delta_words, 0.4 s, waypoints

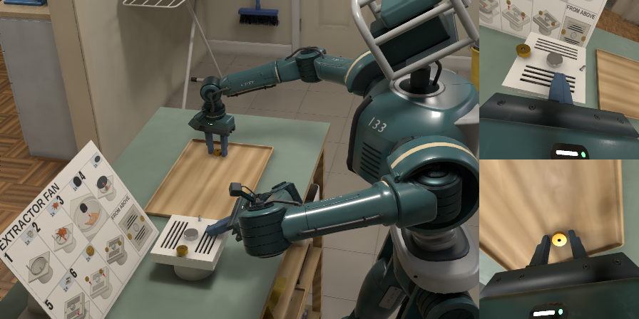R -120 1071 1769, 2 100 0, -89 2 46, 36. L -112 984 1267, -82 54 20, 22 -2 97, 0. Base. Camera 1091, -3 53 85, 100 5 0

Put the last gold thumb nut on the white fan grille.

R left 1 down 4 tipaway 0 close 36 L right 2 down 12 near 2 tipnear 1 tipright 2 B500500500
